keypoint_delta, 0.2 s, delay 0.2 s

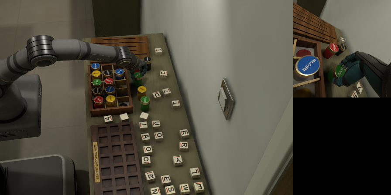R -8 1084 1109, -1 100 1, 65 0 76, 35, tips 12 14 105, 18 62 106, 3 60 106. Base. Camera 1139, 2 74 67, 100 -3 0

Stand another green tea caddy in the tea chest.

R499469500511500513489500488t501514498i500492499m501497499 B500500500
